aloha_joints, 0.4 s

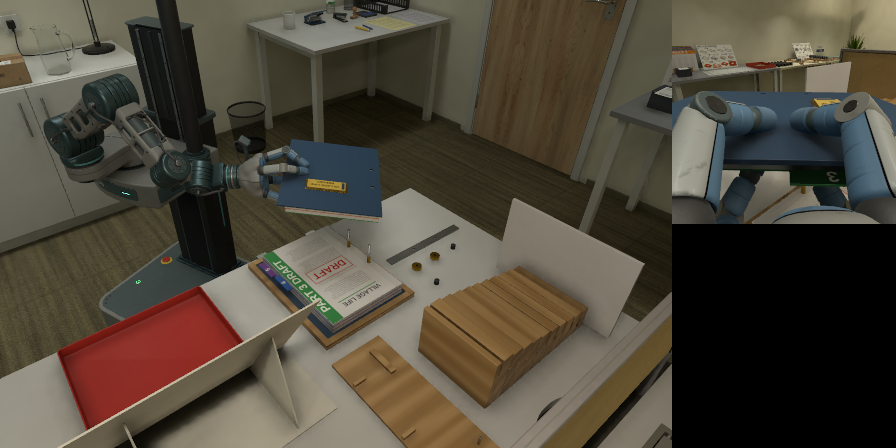R joints -9 -79 49 93 -48 -44 100, 61 668 988, -49 87 4, 60 37 -71, 33, tips 0 -22 153, 21 0 153, 0 30 154, -30 0 155. Torso joints 506. Base. Camera 913 1264 1597, -69 -41 -59, -51 86 -1
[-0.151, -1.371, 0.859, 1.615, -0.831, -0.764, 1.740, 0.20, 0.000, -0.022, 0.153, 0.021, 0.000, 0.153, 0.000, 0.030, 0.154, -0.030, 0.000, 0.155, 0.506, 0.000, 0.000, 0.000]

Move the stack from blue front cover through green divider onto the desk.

[-0.144, -1.378, 0.879, 1.600, -0.858, -0.787, 1.718, 0.11, 0.001, -0.004, 0.142, -0.019, 0.001, 0.114, 0.007, -0.008, 0.132, 0.004, 0.001, 0.137, 0.506, -0.004, 0.000, -0.003]
